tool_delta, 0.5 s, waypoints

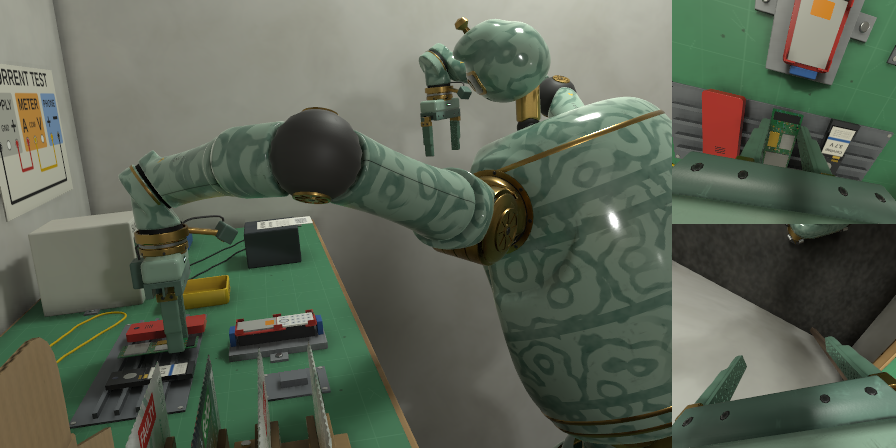R 252 171 1614, 0 100 0, -66 0 -75, 110. L -248 308 830, 0 100 0, 13 0 -99, 39. Base. Camera 338, -2 20 98, 100 10 0

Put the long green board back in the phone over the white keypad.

R500500500500500500500 L586502464500500501496 B500500500
